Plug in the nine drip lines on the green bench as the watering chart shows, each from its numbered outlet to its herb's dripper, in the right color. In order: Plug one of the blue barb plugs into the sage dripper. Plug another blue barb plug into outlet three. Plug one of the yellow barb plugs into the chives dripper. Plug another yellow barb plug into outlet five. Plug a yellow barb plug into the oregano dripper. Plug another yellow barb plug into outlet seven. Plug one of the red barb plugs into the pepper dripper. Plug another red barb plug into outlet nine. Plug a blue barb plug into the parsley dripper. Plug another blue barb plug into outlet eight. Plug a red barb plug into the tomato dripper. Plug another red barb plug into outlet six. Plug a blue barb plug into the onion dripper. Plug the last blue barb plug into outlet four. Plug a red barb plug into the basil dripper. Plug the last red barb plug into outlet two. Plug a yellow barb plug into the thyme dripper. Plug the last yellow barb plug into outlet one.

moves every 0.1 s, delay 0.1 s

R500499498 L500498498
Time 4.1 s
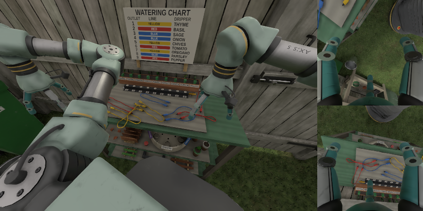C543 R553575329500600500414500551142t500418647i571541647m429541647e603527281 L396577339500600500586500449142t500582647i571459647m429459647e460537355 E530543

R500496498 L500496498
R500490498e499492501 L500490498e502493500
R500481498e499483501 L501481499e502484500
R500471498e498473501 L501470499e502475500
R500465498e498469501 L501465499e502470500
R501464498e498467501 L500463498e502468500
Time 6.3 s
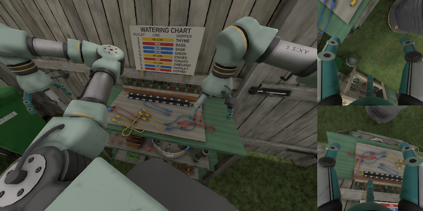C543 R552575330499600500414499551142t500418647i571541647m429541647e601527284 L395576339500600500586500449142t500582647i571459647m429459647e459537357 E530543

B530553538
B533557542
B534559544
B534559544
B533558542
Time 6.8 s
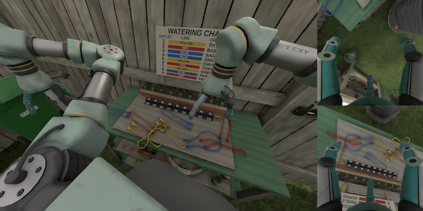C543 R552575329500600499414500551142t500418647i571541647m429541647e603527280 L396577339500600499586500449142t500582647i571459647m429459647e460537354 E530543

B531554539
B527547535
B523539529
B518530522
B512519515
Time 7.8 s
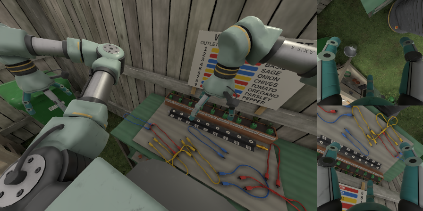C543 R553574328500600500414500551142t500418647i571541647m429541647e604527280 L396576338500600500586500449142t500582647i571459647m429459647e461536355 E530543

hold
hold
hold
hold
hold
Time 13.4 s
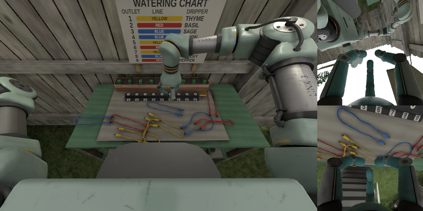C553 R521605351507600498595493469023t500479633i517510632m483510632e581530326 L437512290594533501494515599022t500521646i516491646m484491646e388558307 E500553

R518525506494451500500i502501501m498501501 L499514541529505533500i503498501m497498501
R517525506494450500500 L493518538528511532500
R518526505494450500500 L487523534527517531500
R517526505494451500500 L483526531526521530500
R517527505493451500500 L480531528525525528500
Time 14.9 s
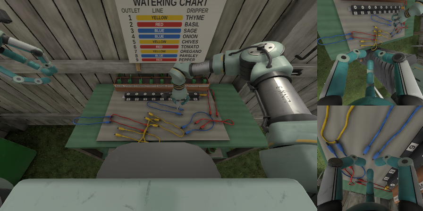C553 R539637357515598491529504596023t500481633i517510632m483510632e582545327 L420552324545587521583450525023t500520646i517490646m483490646e363548269 E500553

L509557507530536508500
R502500499 L515557507530535506500
L520558506531534504500
L526559506532533503500
L531560506534532501500
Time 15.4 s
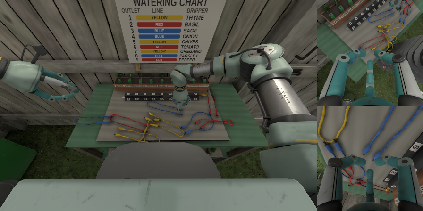C553 R540638357515598491529504596023t500481633i517510632m483510632e583546327 L423574328549581532586462465023t500520646i517490646m483490646e360550253 E500553

L536561506536532500500
L538560506536531499500
L535553505532526498500
L529543504526521498500
L520527503518513499500
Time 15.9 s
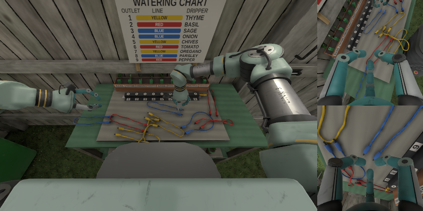C553 R540638357515598491529504596023t500481633i517510632m483510632e583546328 L436597331564565541561488422023t500520646i517490646m483490646e359551248 E500553

L511514501
hold
hold
hold
hold
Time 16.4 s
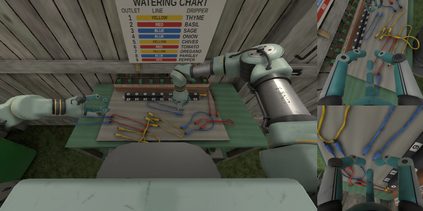C553 R540638357515598491529504596023t500481633i517510632m483510632e583546327 L440604332570558543552500415023t500520646i517490646m483490646e359555250 E500553

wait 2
R501498498 L502498499
R502498498 L502497498
hold
R502498498
hold
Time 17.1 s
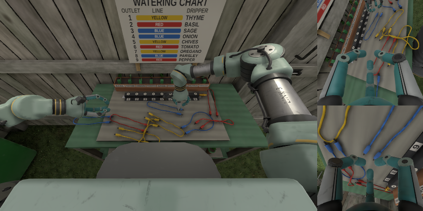C553 R540638356515598491529504596023t500481633i517510632m483510632e583546327 L441604332570558543552500415023t500520646i517490646m483490646e359555250 E500553

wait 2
Rt500496505i490495502m510495502
hold
Rt500496505i490495502m510495502
Ri490494501m510494501
Rt500499502i490494501m510494501
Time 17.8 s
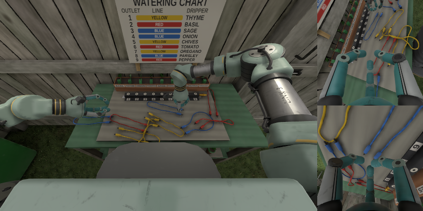C553 R540638356515598491529504596012t500476638i508505635m492505635e583545327 L441604332570558543552500415023t500520646i517490646m483490646e359555250 E500553

Rt500499501m509494500
Rt500499501i494498502m506497502
Rt500499501i497500503m504500503
Ri498501504m502501504
Rt500499501i500502504m501502503
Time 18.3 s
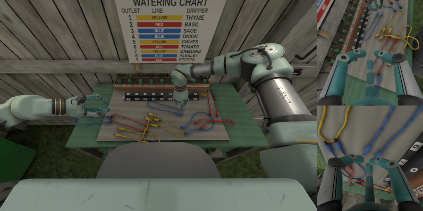C553 R540638356515598491529504596009t500475640i507501643m494501643e583545327 L441604332570558543552500415023t500520646i517490646m483490646e359555250 E500553

Rt500498502i500502503
Rt500497503m501501501
Rt500496503
Rt500496503
Rt500496503
Rt500496503
hold
hold
Rt500499500
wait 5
R500512498499503500500
R499525497499504500500
R499533497499504500500
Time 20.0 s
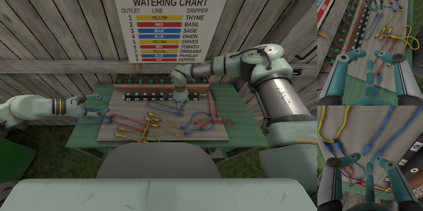C553 R540639356515598491530505595017t500466647i508504647m493503646e583546327 L441604332570558543552500415023t500520646i517490646m483490646e359555250 E500553

R500531498500503500500
R501526498
R501521498
R501515498
hold
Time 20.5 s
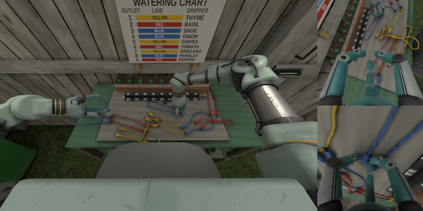C553 R540651356515598489533505594017t500466647i508504647m493503646e581554328 L441604332570558543552500415023t500520646i517490646m483490646e359555250 E500553

R501504499
Ri500501501
Ri500502502
Ri501504503
Ri503505504
Ri504506505
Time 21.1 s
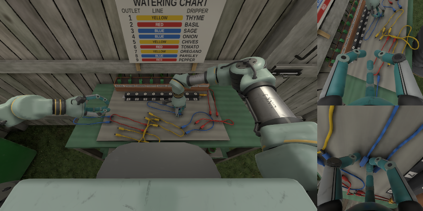C553 R540652356514598490533505594016t500466647i506503646m492503646e581556328 L441604332570558543552500415023t500520646i517490646m483490646e360555251 E500553

Rt500494496i500502496m504499490
R503505498t500495494i498499486m504499486
R503507498
R501507499t500501495
R500506499t500504494
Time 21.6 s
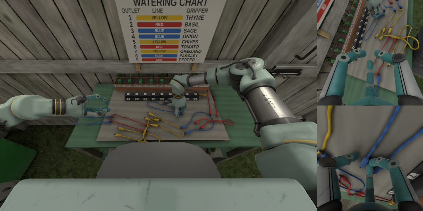C553 R540653356515598490533505594018t500461642i506502637m494502635e581557328 L441604332570558543552500415023t500520646i517490646m483490646e359555250 E500553

R500505498
R501505499t500504495
Rt500505496
Rt500506497
hold
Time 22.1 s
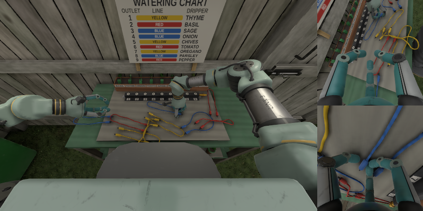C553 R540655356515598490533505594015t500467634i506502633m494502633e580558328 L441604332570558543552500415023t500520646i517490646m483490646e359555251 E500553

hold
hold
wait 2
Rt500500501i493498496m506499496
Rt500508497i484493486m516493487
Rt500501500i497501499m503501500
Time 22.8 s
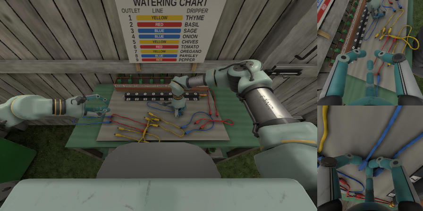C553 R540655356515598490533505594011t500471633i506501633m494501632e580558328 L441604332570558543552500415023t500520646i517490646m483490646e359555250 E500553

Rt500497501i499501499m501502500
Rt500502499i489497491m511497492
Rt500512494i480491480m520492481
Rt500516492i477490477m523490478
Rt500512494i478491479m521491480
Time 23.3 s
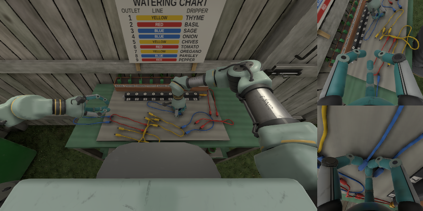C553 R540655356515598490533505594008t500474631i505499631m495499631e580558328 L441604332570558543552500415023t500520646i517490646m483490646e359555250 E500553

Rt500513493i476490476m523490477
R501497499t500513493i475490475m524490476
R500488499i475490474m524490475 L502498499
R499476499500500501500
R498460500t500514492
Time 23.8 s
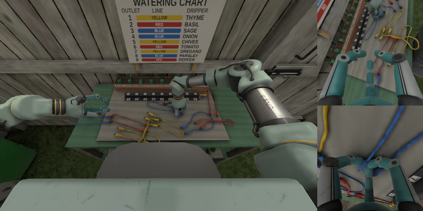C553 R540654356515598490533505594007t500475631i505499632m495499631e580558328 L441604332570558543552500415023t500520646i517490646m483490646e359555250 E500553

R497448500501500502500 L502497499
R496440500
R496437500501500502500
R496437500500500502500
R496437500500500502500 L502498499
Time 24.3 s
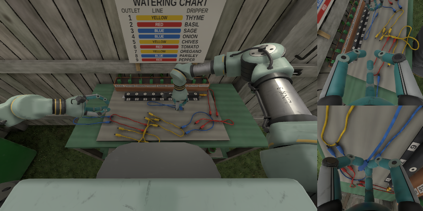C553 R538635356513599491533504594007t500475631i505499632m495499631e583545327 L441603332570558543552500415023t500520646i517490646m483490646e359555250 E500553

R495437499500500503500 L502497500
R495436499501500504500
R495436499501500505500
R495436499501499505500
R494436500501499505500 L502497499
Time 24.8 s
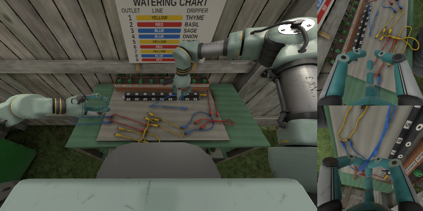C553 R536611357508599492533505594007t500476631i505499632m495499631e586530324 L441603332570558543552500415023t500520646i517490646m483490646e359555251 E500553

R493437499502499505500
R492437499502500506500
R492437499502500507500
R492437499502500508500 L502497499
R492437499502500508500
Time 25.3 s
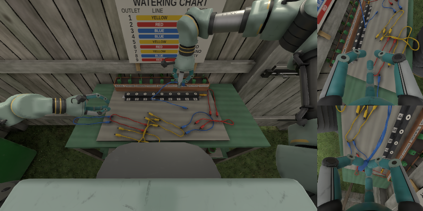C553 R533587357501600494531505595007t500476631i505499632m495499632e588517319 L441603332570558543552500415023t500520646i517490646m483490646e359555251 E500553

R491437499503500508500
R490437498503499509500
R488437498503499510500
R488438498503499511500 L501499499
R487439498504499512500
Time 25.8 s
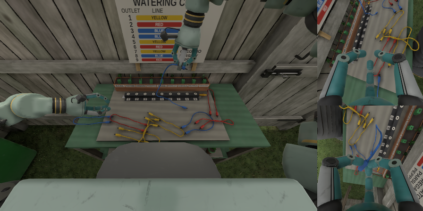C553 R528564357489599498530505595007t500476631i505499632m495499632e589507314 L442602332570558543552500415023t500520646i517490646m483490646e359555251 E500553

R486439498504500513500t500513493
R484440497505500515500 L501500499
R482440497505499517500
R480441497506499519500 L501500499
R477444497507499522500
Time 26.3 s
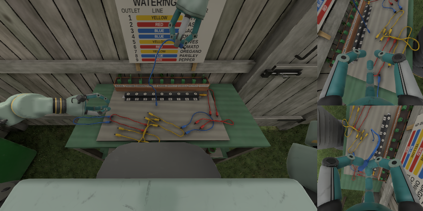C553 R521541357471596504529505596007t500476631i505499632m495499631e590501310 L442603332570558543552500415023t500520646i517490646m483490646e359556251 E500553

R472449495509499527500 L502500499
R467456494510498533500
R463473493512498538500 L502500499
R462492493513498541500 L502500499500501500500
R466516493512498540500
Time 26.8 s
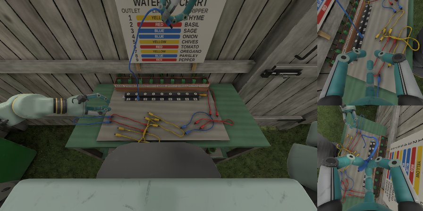C553 R508524357438577514525503597007t500476631i505499632m495499631e596504309 L442603332570558543552500415023t500520646i517490646m483490646e360556252 E500553

R471534492511498536500
R479548492508498530500e531573509
R485555492507499523500e525566505 L501499499
R492559493504499516500 L500500499
R497560494503499510500
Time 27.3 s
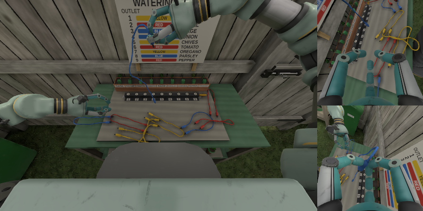C553 R497538355413544521523500597007t500476631i505499632m495499631e609530313 L442604332570558542551500414023t500520646i517490646m483490646e359556251 E500553

R500553495
R502542496 L501500499
R502527497
hold
hold
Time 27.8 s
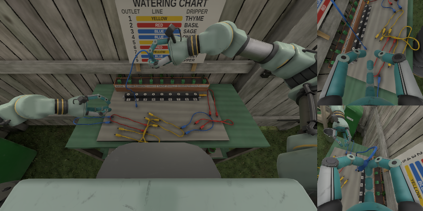C553 R496556354410538521522499598007t500476631i505499632m495499631e613545313 L442605332570558542551500414023t500520646i517490646m483490646e359557252 E500553

hold
hold
hold
hold
hold
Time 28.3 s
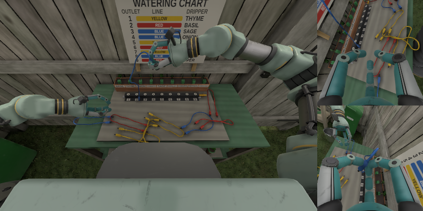C553 R497557354410538521522499598007t500476631i505499632m495499631e613546313 L442605332570558542551500414023t500520646i517490646m483490646e359557252 E500553

hold
hold
hold
hold
hold
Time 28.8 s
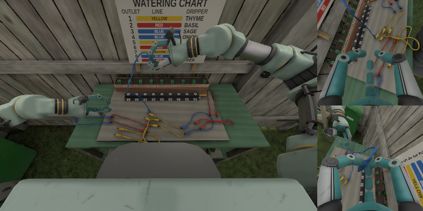C553 R497557354410538521522499598007t500476631i505499632m495499631e613546313 L442605332570558542551500414023t500520646i517490646m483490646e359557252 E500553

hold
hold
hold
hold
hold
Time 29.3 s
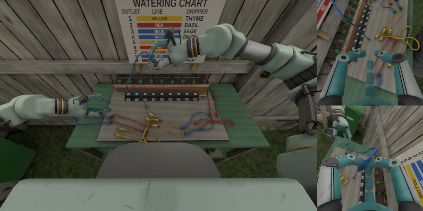C553 R497557354410538521522499598007t500476631i505499632m495499631e613546313 L442605332570558542551500414023t500520646i517490646m483490646e359557252 E500553

hold
hold
hold
hold
hold
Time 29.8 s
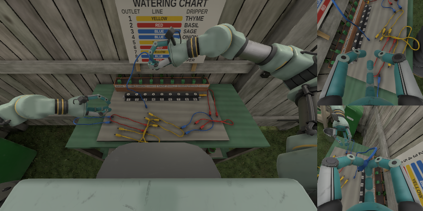C553 R496557354410538521522499598007t500476631i505499632m495499631e613546313 L442605332570558542551500414023t500520646i517490646m483490646e359557252 E500553

hold
hold
R509500499
R517502500
R529505501
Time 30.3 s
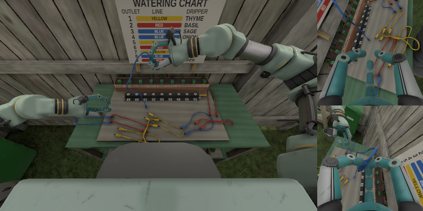C553 R497557354410538521522499598007t500476631i505499632m495499631e613546313 L442605332570557542551500414023t500520646i517490646m483490646e360557252 E500553

R536507501
R542509501
R543509501
R544509502
R542509502
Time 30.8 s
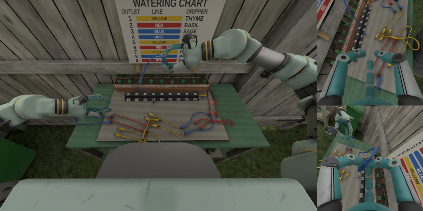C553 R511560355410538521522499597007t500476631i505499632m495499631e621551306 L442605332570558542551500414023t500520646i517490646m483490646e359557252 E500553

R536507501
R527505500
R517503499
hold
hold
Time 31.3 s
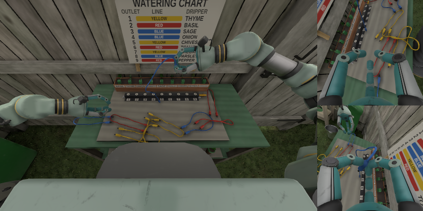C553 R522563356410538521522499598007t500476631i505499632m495499631e628555299 L442605333570558542551500414023t500520646i517490646m483490646e359557252 E500553

hold
R501499499
hold
hold
hold
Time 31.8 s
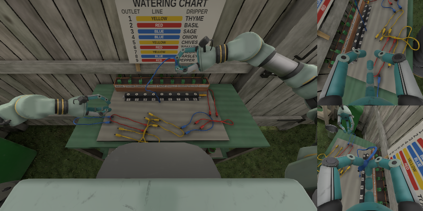C553 R523563356410538521522499598007t500476631i505499632m495499631e628555298 L442605333570558542551500414023t500520646i517490646m483490646e359557252 E500553

hold
hold
Lt500513500i491505500m509505500
Lt500514500i490506500m511507499
Li491505500
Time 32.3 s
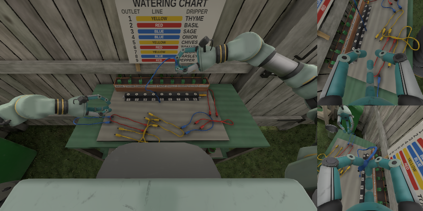C553 R523563356410538521522499598007t500476631i505499632m495499631e628555298 L442605332570558542551500414023t500526647i514492647m486492647e359557252 E500553

hold
hold
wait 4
R499495503
R497490507
R496485512
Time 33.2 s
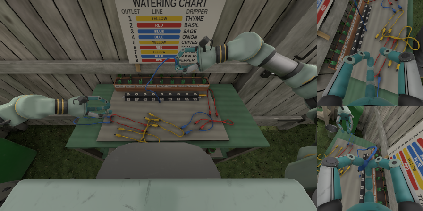C553 R523563356410538521522499598007t500476631i505499632m495499631e628555298 L442605333570558542551500414018t500534646i508496647m493497646e359557252 E500553

R495482514
R495483514e489490512 Le500502502
R496484511
R498487507
R499488503
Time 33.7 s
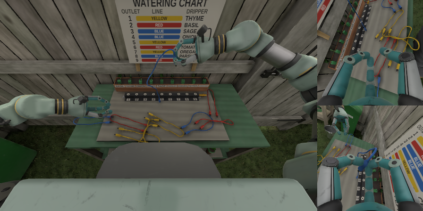C553 R521557362410538521522499598007t500476631i505499632m495499631e625552302 L442605332570558542551500414018t500534646i508496647m493497646e359557252 E500553

R500490500
R501490499
R501490499
R501490499
R501490499
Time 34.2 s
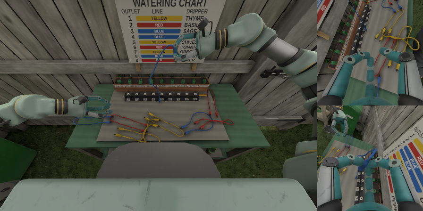C553 R521554362410538521522499598007t500476631i505499632m495499631e624550304 L442604332570558542551500414018t500534646i508496647m493497646e359556252 E500553

R501489499
R501487499
R501485498
R500483498
R500483498
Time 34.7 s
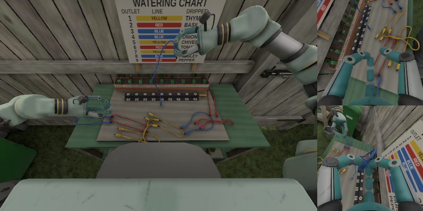C553 R521549362410538521522499598007t500476631i505499632m495499631e623548304 L442604332570558542551500414018t500534646i508496647m493497646e359556252 E500553

R500485499
R501488499
hold
hold
hold
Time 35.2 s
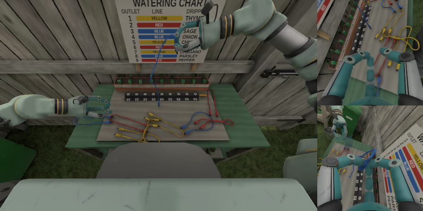C553 R521545362410538521522499598007t500476631i505499632m495499631e623546304 L442605332570558542551500414018t500534646i508496647m493497646e359556252 E500553

hold
hold
hold
hold
hold
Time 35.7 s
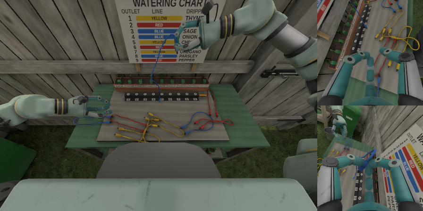C553 R521545362410538521522499598007t500476631i505499632m495499631e623545304 L442605332570558542551500414018t500534646i508496647m493497646e359556252 E500553

hold
hold
hold
hold
hold
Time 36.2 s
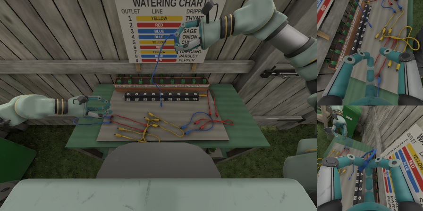C553 R521545362410538521522499598007t500476631i505499632m495499631e623545304 L442604332570558542551500414018t500534646i508496647m493497646e359556252 E500553

hold
hold
hold
hold
hold
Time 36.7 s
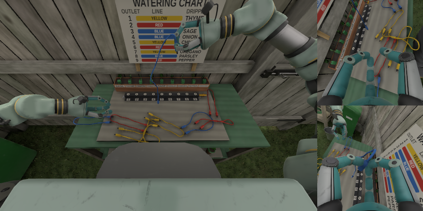C553 R521545362410538521522499598007t500476631i505499632m495499631e623545304 L442604332570558542551500414018t500534646i508496647m493497646e359556252 E500553

hold
hold
hold
hold
hold
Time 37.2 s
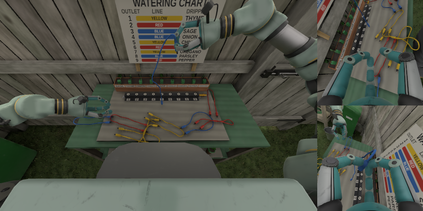C553 R521545362410538521522499598007t500476631i505499632m495499631e623545304 L442605332570558542551500414018t500534646i508496647m493497646e359556252 E500553

hold
hold
hold
hold
hold
